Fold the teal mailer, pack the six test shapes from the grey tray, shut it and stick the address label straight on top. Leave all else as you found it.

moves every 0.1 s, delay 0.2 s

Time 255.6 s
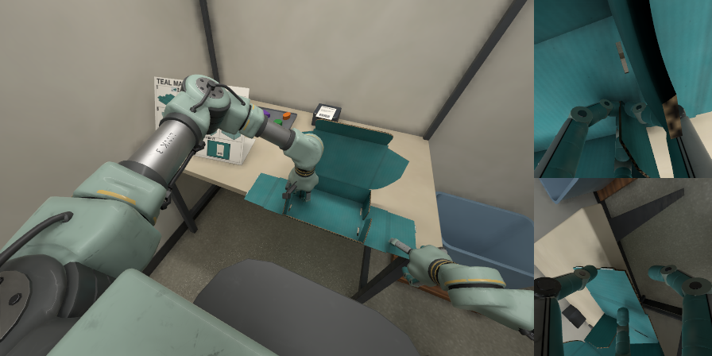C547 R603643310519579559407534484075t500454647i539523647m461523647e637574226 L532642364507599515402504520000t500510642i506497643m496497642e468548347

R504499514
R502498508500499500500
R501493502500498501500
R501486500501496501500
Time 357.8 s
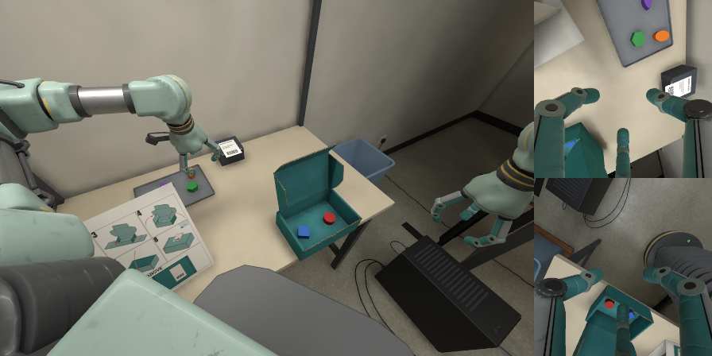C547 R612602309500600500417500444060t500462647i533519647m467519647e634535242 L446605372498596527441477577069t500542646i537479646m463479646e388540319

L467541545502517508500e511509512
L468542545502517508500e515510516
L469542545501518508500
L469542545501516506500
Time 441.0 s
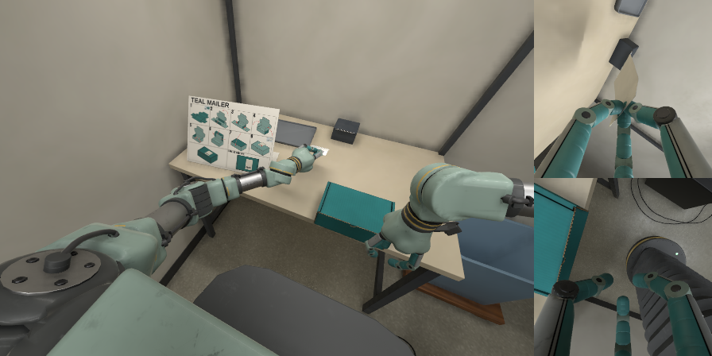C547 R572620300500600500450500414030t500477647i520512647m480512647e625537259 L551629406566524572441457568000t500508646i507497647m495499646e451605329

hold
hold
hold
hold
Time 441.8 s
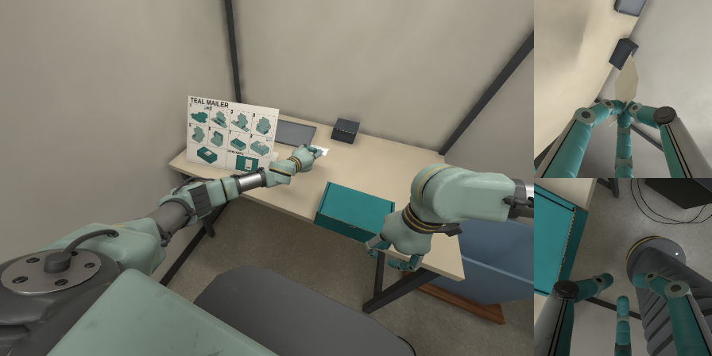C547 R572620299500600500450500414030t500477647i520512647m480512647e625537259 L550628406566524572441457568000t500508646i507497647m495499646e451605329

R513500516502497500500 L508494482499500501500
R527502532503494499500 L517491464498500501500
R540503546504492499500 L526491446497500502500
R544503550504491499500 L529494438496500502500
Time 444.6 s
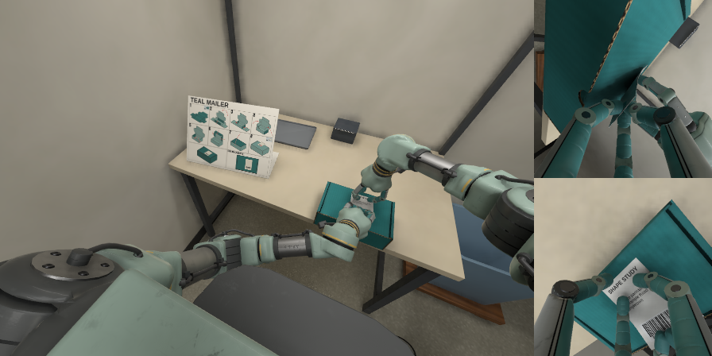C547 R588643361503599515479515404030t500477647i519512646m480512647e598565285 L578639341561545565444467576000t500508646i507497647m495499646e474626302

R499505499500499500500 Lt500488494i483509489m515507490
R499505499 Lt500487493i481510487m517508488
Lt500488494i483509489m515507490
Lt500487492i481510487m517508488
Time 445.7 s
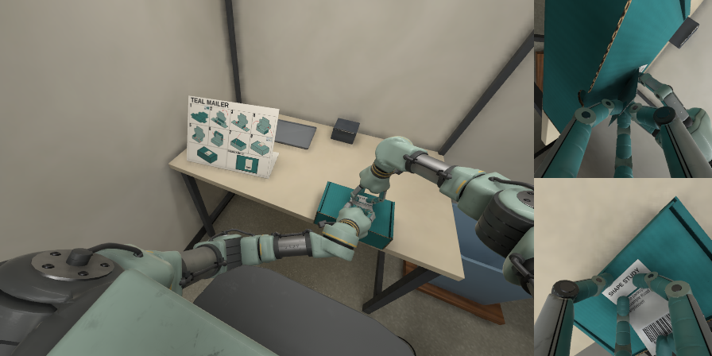C547 R588643362503599515479515403030t500477647i520512646m480512646e597565286 L578639342561545565444466576000t500508645i507496646m494498645e474626303

Li507495500
Rm499500501 Li504497499
Ri502500502
Li500498499
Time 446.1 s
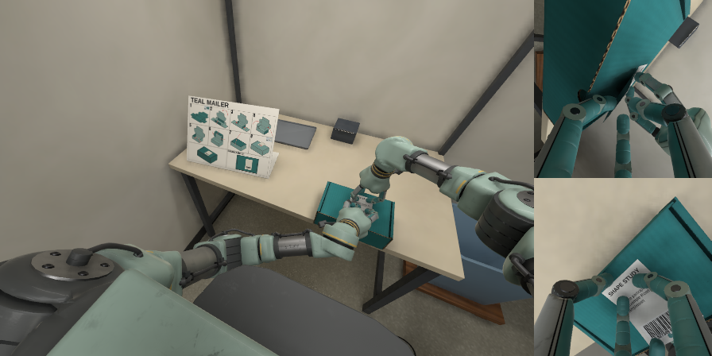C547 R588643362503599515479515403029t500477647i519511646m480511646e597565286 L578638342561545565444466576021t500518647i518491647m485492646e474626303

Li500499500
Li499499500
Ri503501501
Rm498500501 Li499499500
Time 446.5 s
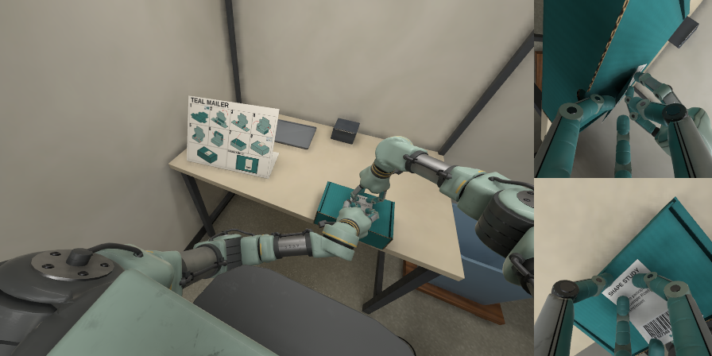C547 R588643362504599515479515403029t500477647i519511647m480511647e597565286 L578638342561545565444466576021t500518647i518490646m485491646e474626303

Li498499500
Ri503501502
L499499498e499497503
L498499495
L497499493
L496499492i498500500
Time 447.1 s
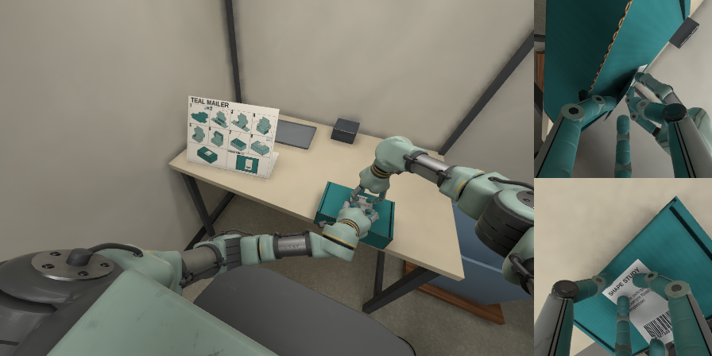C547 R588643362503599515479515403030t500477647i520511646m481511646e597566286 L578639342561545565444466576021t500518647i517490647m485491646e474626304

R499499499500500500500m497500501 L500499500
Li497500499
hold
Rm498500501
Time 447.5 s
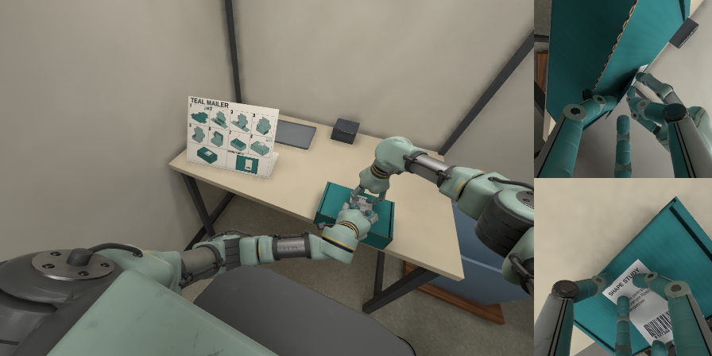C547 R588643362503599515479515403030t500477647i520512647m480511647e597565286 L578639341561545565444466576020t500518647i515491647m485491646e473626303

hold
Ri502500501
Lt500503500i503497500m497498500
R500502498m500501500 L500497499t500506500i506495499m495497500
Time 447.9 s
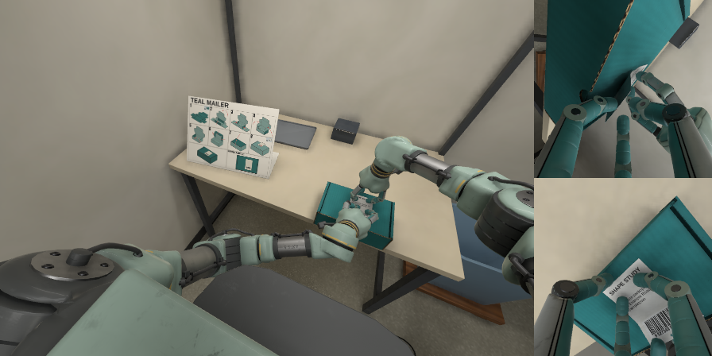C547 R588643362503599515479515403031t500477647i520512647m479511647e597565286 L578639341561545565444467576019t500518647i515491647m485491646e473626303

R500504498 L501496500i507494499m495497500
R501506498i502499501 L501494501i507495500
R501508497m501501500 L501495501
Ri502499501 L500496500
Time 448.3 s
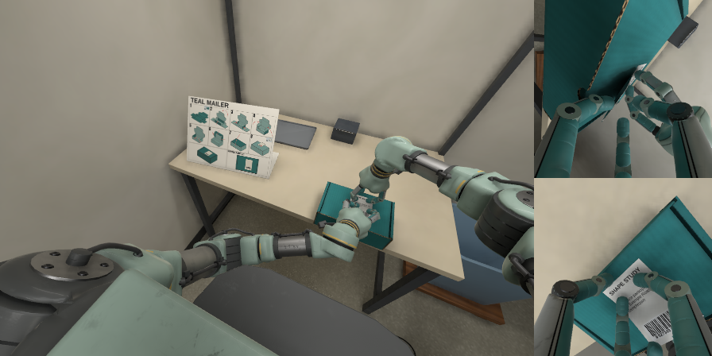C547 R588643362503599515479515403031t500477647i520512647m478511647e597565286 L578638342561545565444466576031t500524647i520488645m480489646e474626304

hold
Ri502500501m502501500 Li501498501
Rm502502500 Li500499501
Rm503502500 L500499500i499499501
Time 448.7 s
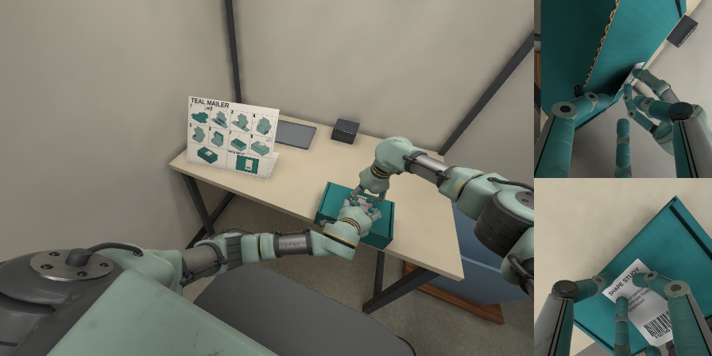C547 R588643362503599515479515403031t500477647i520511646m478510647e597566287 L579637342561545565444466576034t500524647i524486646m479488647e474626304

hold
Li498500500
Ri502501502m502503501 Li497500500
hold
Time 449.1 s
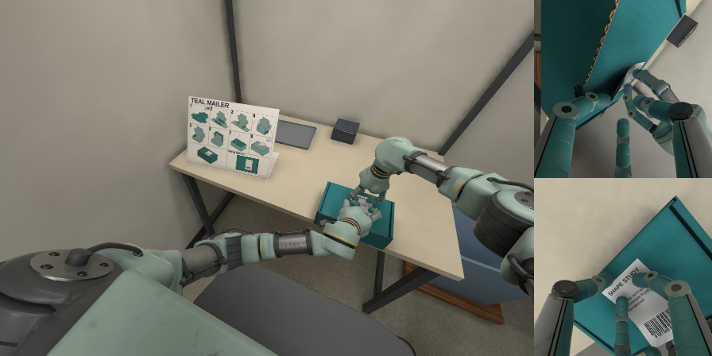C547 R588643362503599515479515403030t500477647i520511646m480510646e597566287 L579637342561545565444466576034t500524647i523487647m479488647e474626304

Li497500500
Ri502502502m502504501
hold
L501500500
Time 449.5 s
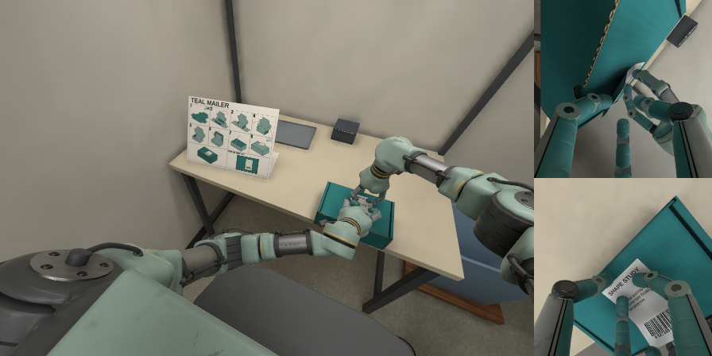C547 R588643362503599515479515403030t500477647i520511646m480510646e597566287 L579637342561545565444466576032t500524647i521488647m479488647e475626304

Rm501504501
hold
Li500499500
L500499500
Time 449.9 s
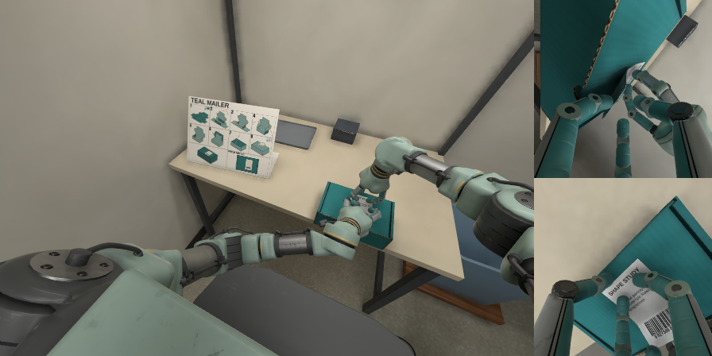C547 R588643362503599515479515403029t500477647i520511646m481511646e597566286 L579637342561545565444466576032t500524647i520488647m479488647e475625304

Rm500504501
Ri502502502
L499500499
L498500497
L497501495i500499499
L497501493
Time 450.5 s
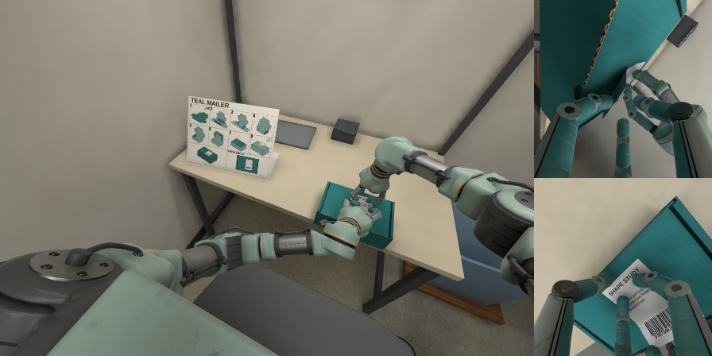C547 R588643362503599515479515403030t500477647i520511646m481511646e597566286 L579637342561545565444467576032t500524647i520488647m479488647e474626304

Rm500505501 L497501492i500499499
Ri502502503 L496500491
Rm500504501 L496500490
R499499499 L500499500500500500500
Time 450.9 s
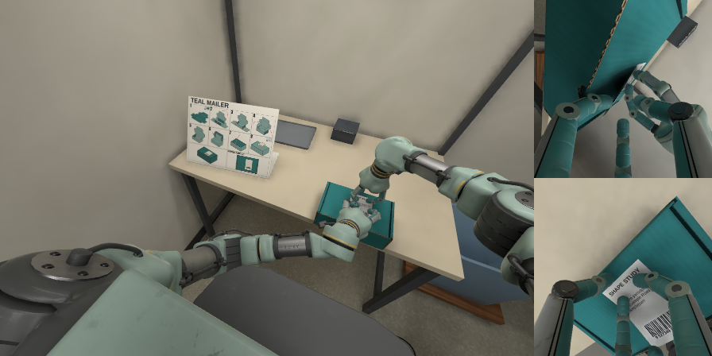C547 R588643362503599515479515403030t500477647i520512646m480512646e597566286 L578638341561545566444466575032t500524647i520488647m479488647e474626303

Rm499503501
Li502499501
Ri503502501m499498500
Rm500497499 Li503500501
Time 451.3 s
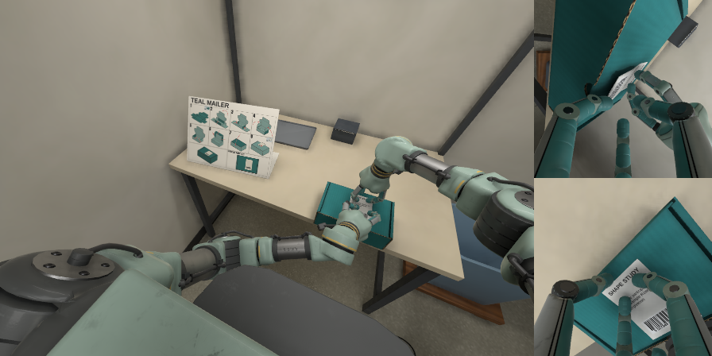C547 R588643362504599515479515403031t500477647i519512648m480515647e597566287 L578638340561545565444466575031t500524647i519487646m479488646e474626303

Rm500497499
Ri503500500 Li504500501
R500502498m500499500 L500498500
R500504497 L500497501
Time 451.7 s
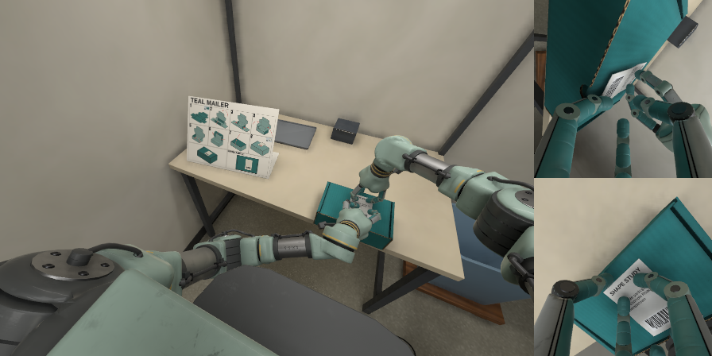C547 R588643362504599515479515403031t500477647i520513648m480512647e597565286 L578638341561545565444466575031t500524647i519488646m479488647e474626303

R500506497 L500496501i504500501
R500507497i502500501 L500496502500501500500i503500501
R500508497 Li501500501
Li499500500
